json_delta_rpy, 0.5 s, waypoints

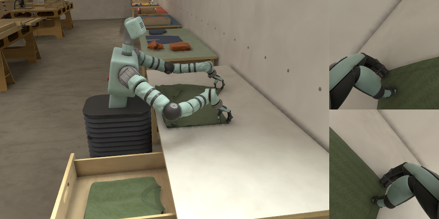R 616 -271 814, 0 0 -100, 100 1 0, 31, tips 13 18 105, 18 61 105, 3 61 105. L 737 232 814, 1 0 -100, -100 -1 -1, 31, tips 13 -18 105, 17 -61 105, 4 -61 105. Base. Camera 119 -1633 1594, 9 89 -44, 99 -11 -2

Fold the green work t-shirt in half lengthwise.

{"right": {"position": {"x": -1.9, "y": 0.2, "z": -3.1}, "rotation": {"roll": 0.0, "pitch": 0.1, "yaw": 0.0}, "grip": 0.00, "thumb": {"thumb_x": 4.3, "thumb_y": 37.8, "thumb_z": -15.9}, "index": {"index_x": -1.0, "index_y": -26.3, "index_z": -9.0}, "middle": {"middle_x": 0.5, "middle_y": -15.3, "middle_z": -5.0}}, "left": {"position": {"x": -2.2, "y": 0.4, "z": -4.3}, "rotation": {"roll": 0.1, "pitch": 0.2, "yaw": 0.0}, "grip": 0.00, "thumb": {"thumb_x": 4.3, "thumb_y": -37.0, "thumb_z": -15.0}, "index": {"index_x": -1.0, "index_y": 26.6, "index_z": -9.1}, "middle": {"middle_x": 0.0, "middle_y": 15.7, "middle_z": -5.0}}, "base": {"forward": 0.1, "left": 0.0, "turn_left": 0.0}}
